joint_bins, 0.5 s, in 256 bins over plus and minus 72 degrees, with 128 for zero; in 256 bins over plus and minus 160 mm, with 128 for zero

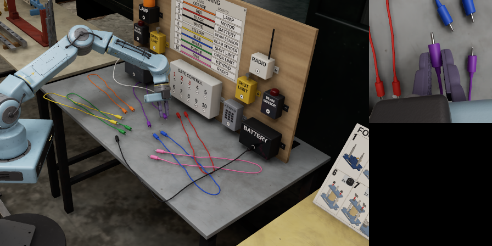R joints -54 65 -57 75 1 69 58, 651 178 61, 16 -52 -84, -93 -36 4, 14. Torso joints 461. Base. Camera 623 -1336 1004, 6 84 -55, 100 -4 5

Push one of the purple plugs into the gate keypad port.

142 118 144 128 121 99 86 0 128 128 128 128
